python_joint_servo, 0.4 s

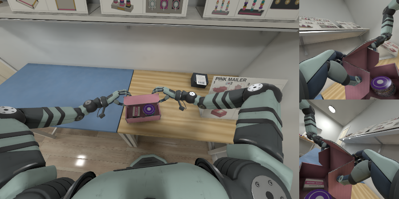R joints 100 45 27 100 -51 -19 -69, 488 -88 170, 5 79 -61, 53 50 69, 53, tips 13 7 105, 18 73 105, 4 72 105, -10 73 102. L joints 99 47 29 100 -48 -21 -69, 487 92 169, 4 -79 -61, -54 50 -68, 53, tips 14 -7 104, 17 -73 105, 4 -72 105, -11 -73 102. Torso joints 772. Base. Head -6 55. Camera 127 -7 674, 57 -6 -82, -10 -99 0
right.servo_j([1.745, 0.789, 0.479, 1.738, -0.891, -0.335, -1.208])
right.gripper.move(0.053)
right.move_thumb(0.013, 0.007, 0.105)
right.move_index(0.018, 0.073, 0.105)
right.move_middle(0.004, 0.072, 0.105)
right.move_ring(-0.010, 0.073, 0.102)
left.servo_j([1.735, 0.823, 0.515, 1.743, -0.844, -0.363, -1.211])
left.gripper.move(0.053)
left.move_thumb(0.014, -0.007, 0.104)
left.move_index(0.017, -0.073, 0.105)
left.move_middle(0.004, -0.072, 0.105)
left.move_ring(-0.011, -0.073, 0.102)
torso.move(0.772)
base.move(0.000, 0.000, 0.000)
head.move(-0.103, 0.961)

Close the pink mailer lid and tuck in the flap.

right.servo_j([1.673, 0.793, 0.461, 1.760, -0.997, -0.326, -1.423])
right.gripper.move(0.052)
right.move_thumb(0.015, 0.008, 0.105)
right.move_index(0.018, 0.071, 0.105)
right.move_middle(0.004, 0.073, 0.105)
right.move_ring(-0.011, 0.072, 0.102)
left.servo_j([1.667, 0.826, 0.493, 1.762, -0.952, -0.362, -1.425])
left.gripper.move(0.052)
left.move_thumb(0.014, -0.007, 0.105)
left.move_index(0.018, -0.073, 0.105)
left.move_middle(0.004, -0.073, 0.105)
